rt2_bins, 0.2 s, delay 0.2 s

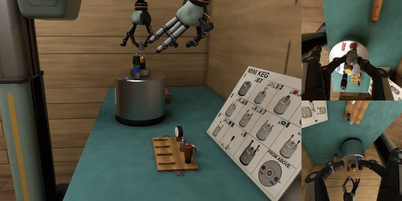R 509 -255 342, -20 46 -87, -91 -41 0, 33, tips 0 -26 129, 23 99 133, 0 24 130, -23 103 129. L 393 122 335, -1 1 -100, 100 0 -1, 20, tips 0 20 144, 23 -81 144, 0 -18 146, -23 -88 141. Base. Camera 355 -1030 388, 7 96 -28, 100 -7 0

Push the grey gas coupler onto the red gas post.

0 128 128 128 128 128 128 189 128 128 128 128 128 128 128 128 128 128 128 128 129 127 119 128 128 128 244 128 128 128 128 128 128 128 128 128 128 128 128 128 128 128
